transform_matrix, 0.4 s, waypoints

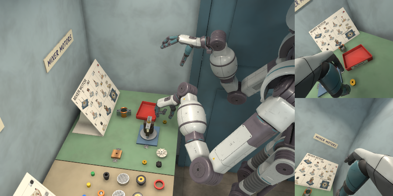R 627 -8 423, 54 21 -81, 82 9 57, 119, tips 21 -14 152, 30 130 154, 6 130 154. L 597 111 72, 1 0 -100, -92 -39 -1, 33, tips 21 -21 153, 21 -95 154, 9 -54 90. Base. Camera 86 1158 1156, 40 -66 -63, -85 -52 1
right matrix: -0.189 0.818 0.543 0.627 0.974 0.085 0.211 -0.008 0.126 0.569 -0.813 0.423; gripper: 0.119; thumb: 0.021 -0.014 0.152; index: 0.030 0.130 0.154; middle: 0.006 0.130 0.154
left matrix: 0.390 -0.921 0.008 0.597 -0.921 -0.390 -0.002 0.111 0.005 -0.007 -1.000 0.072; gripper: 0.033; thumb: 0.021 -0.021 0.153; index: 0.021 -0.095 0.154; middle: 0.009 -0.054 0.090
base: 0.000 0.000 0.000

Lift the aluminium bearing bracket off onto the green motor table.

right matrix: -0.189 0.818 0.543 0.628 0.974 0.085 0.211 -0.008 0.126 0.569 -0.813 0.423; middle: 0.006 0.130 0.155
left matrix: 0.390 -0.921 0.004 0.621 -0.921 -0.390 -0.001 0.232 0.003 -0.003 -1.000 0.173; gripper: 0.045; thumb: 0.021 -0.013 0.153; index: 0.022 -0.103 0.154; middle: 0.009 -0.055 0.092
